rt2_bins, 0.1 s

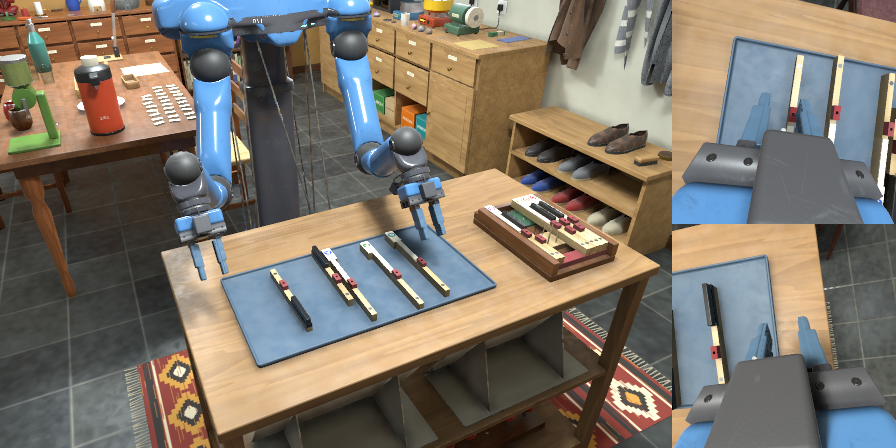R 653 -395 128, 61 1 -79, 2 -100 0, 34. L 710 109 108, 61 -1 -79, -2 -100 0, 34. Base. Camera 1559 -524 775, -78 35 -52, 43 90 -2

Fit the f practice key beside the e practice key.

0 128 128 128 128 128 128 162 126 110 122 128 128 128 164 128 128 128
